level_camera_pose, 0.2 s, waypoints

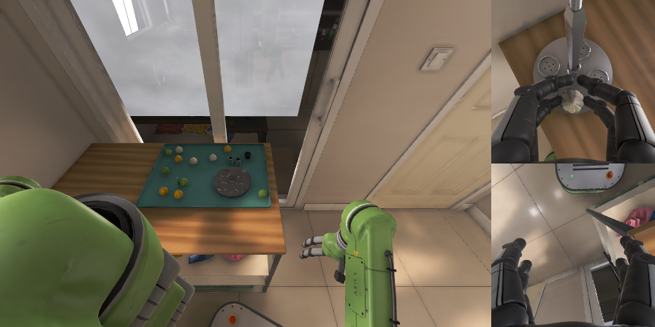R 253 608 174, 0 100 0, -91 0 42, 126, tips 18 -74 147, 18 74 147, -18 74 147, -18 -74 147. L -674 578 319, -46 84 28, 52 0 85, 3, tips 18 12 143, 18 -7 141, -18 -22 146, -18 22 146. Base. Head 25 46. Camera 668, 0 72 70, 100 0 0
R563652294500600500409500542126t500500500i500500500m500500500r500500500 L331645330454584528552500585003t500500500i500500500m500500500r500500500 B500500500 E500500

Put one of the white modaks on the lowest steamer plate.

L329644327453584528552501585003m500516494r500484495 E499500
